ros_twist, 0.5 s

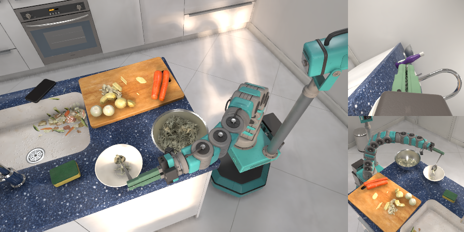R 740 297 1032, 100 7 -1, 5 -53 85, 1. Camera 711 583 1695, -21 -57 -79, -94 35 0

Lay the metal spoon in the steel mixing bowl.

twist: {linear: {x: 0.015, y: -0.233, z: 0.089}, angular: {x: 1.90, y: 0.14, z: -0.02}}
gripper: {position: 0.000}
